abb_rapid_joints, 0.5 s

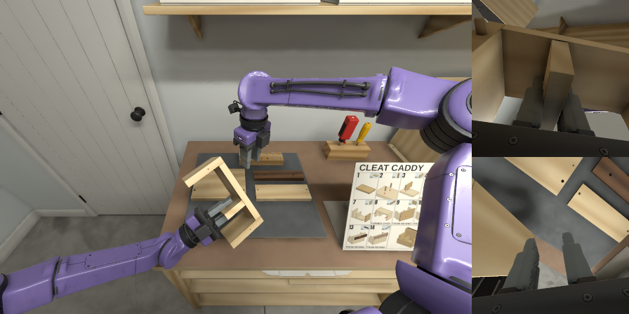R joints 137 35 51 97 -25 -95 -136, 506 -171 268, 0 0 -100, 50 -87 0, 32. L joints 70 37 71 109 82 -49 137, 424 -88 183, 22 -91 34, 56 41 72, 22. Torso joints 783. Base. Head -15 43. Camera 131 -22 655, 70 -20 -68, -27 -96 0
T_ROB_R: MoveAbsJ [137.1,34.6,50.8,96.9,-24.8,-95.0,-135.9], vmax, fine, tool0;
T_ROB_R: g_MoveTo 32.0;
T_ROB_L: MoveAbsJ [69.9,36.8,71.1,109.0,81.7,-49.4,137.0], vmax, fine, tool0;
T_ROB_L: g_MoveTo 21.6;
Set_torso [783.2];
Set_base [0.0,0.0,0.0];
Set_head [-15.5,43.0];

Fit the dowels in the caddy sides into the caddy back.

T_ROB_R: MoveAbsJ [137.1,34.7,50.8,97.0,-24.9,-94.9,-135.9], vmax, fine, tool0;
T_ROB_L: MoveAbsJ [58.6,28.3,83.9,110.3,116.4,-39.2,137.5], vmax, fine, tool0;
T_ROB_L: g_MoveTo 0.0;
